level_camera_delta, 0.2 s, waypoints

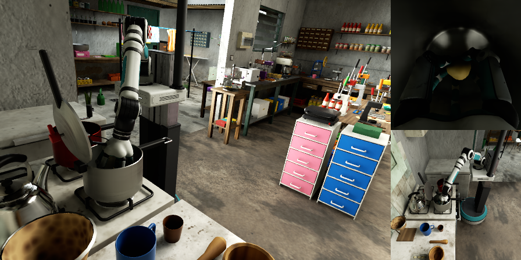R -253 491 714, -19 96 -20, 49 27 83, 43, tips 0 -24 146, 31 -10 146, 19 28 146, -20 25 146, -23 -7 146. Camera 552, 3 37 93, 100 -9 0

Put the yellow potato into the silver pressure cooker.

R499503501500500500486t500501500i500501500m499500500r500499500l501500500
